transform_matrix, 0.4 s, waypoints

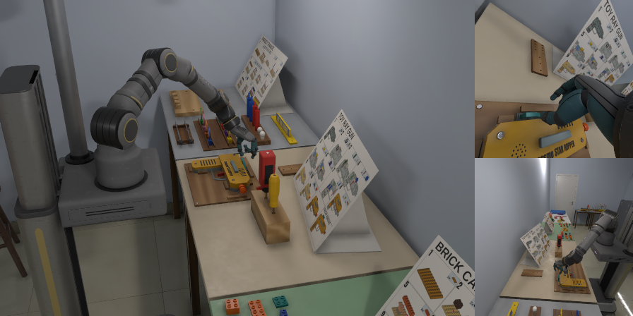R 495 278 72, 0 0 -100, 78 -63 0, 17, tips 13 19 104, 13 61 105, 5 36 62. Base. Camera 112 -1288 901, 19 87 -46, 98 -22 -1
matrix: 0.627 0.779 0.000 0.495 0.779 -0.627 -0.001 0.278 -0.001 0.000 -1.000 0.072; gripper: 0.017; thumb: 0.013 0.019 0.104; index: 0.013 0.061 0.105; middle: 0.005 0.036 0.062
base: 0.000 0.000 0.000

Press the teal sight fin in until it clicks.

matrix: 0.627 0.779 0.000 0.495 0.779 -0.627 0.002 0.276 0.001 -0.001 -1.000 0.073; gripper: 0.018; thumb: 0.012 0.018 0.105; index: 0.013 0.060 0.105; middle: 0.005 0.037 0.062
base: 0.001 0.009 0.001
